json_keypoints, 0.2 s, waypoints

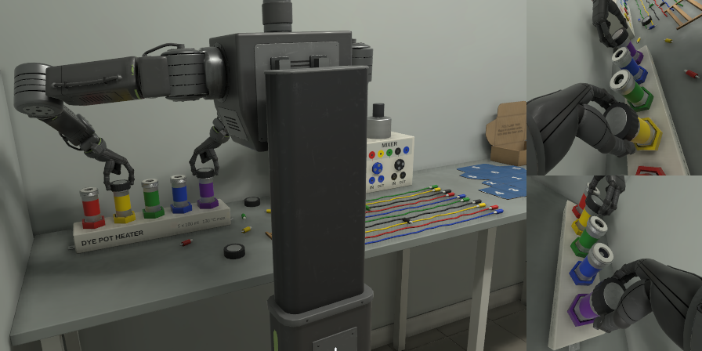R 480 58 177, -1 -2 -100, 65 76 -2, 61, tips 14 3 105, 20 77 105, 5 77 105, -8 36 47, -18 35 43. L 497 324 175, -1 1 -100, -41 91 1, 61, tips 14 -3 105, 21 -76 106, 5 -76 105, -8 -35 47, -18 -35 42. Base. Camera -825 452 528, 88 -40 -27, -43 -90 -4
{"right": {"points": [480.8, 60.2, 297.0, 453.3, 27.2, 177.8, 506.2, 88.7, 176.2], "thumb": [13.7, 3.1, 104.8], "index": [20.4, 76.9, 105.5], "middle": [4.5, 76.9, 105.0], "ring": [-8.1, 35.6, 46.8], "little": [-18.3, 34.8, 43.2]}, "left": {"points": [497.5, 322.9, 295.4, 480.4, 360.9, 175.9, 513.1, 287.2, 174.9], "thumb": [13.7, -2.8, 104.7], "index": [21.1, -75.7, 105.6], "middle": [5.1, -76.1, 105.2], "ring": [-8.4, -34.9, 47.0], "little": [-18.3, -35.3, 42.3]}, "base": [0.0, 0.0, 0.000]}

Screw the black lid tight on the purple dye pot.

{"right": {"points": [482.6, 58.2, 299.5, 469.3, 18.9, 179.7, 496.2, 96.4, 179.3], "thumb": [13.3, 2.3, 104.7], "index": [20.4, 75.9, 105.5], "middle": [4.6, 76.8, 105.0], "ring": [-8.2, 34.8, 47.2], "little": [-18.1, 34.8, 43.3]}, "left": {"points": [496.4, 323.4, 296.4, 466.0, 351.6, 176.6, 526.3, 296.1, 176.2], "thumb": [13.9, -1.9, 104.6], "index": [20.1, -75.7, 105.6], "middle": [5.0, -76.9, 105.1], "ring": [-8.4, -34.9, 49.0], "little": [-18.3, -34.3, 43.3]}, "base": [-0.1, 0.0, 0.000]}
